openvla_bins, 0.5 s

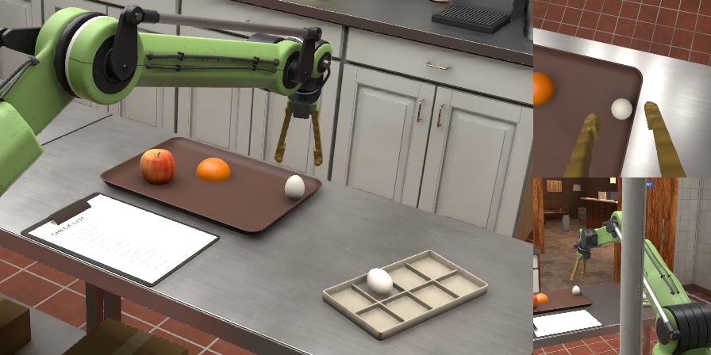R 67 -45 1857, -3 74 67, 99 9 -6, 65. Camera 867, 7 -90 -43

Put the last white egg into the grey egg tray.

126 134 135 131 135 132 172
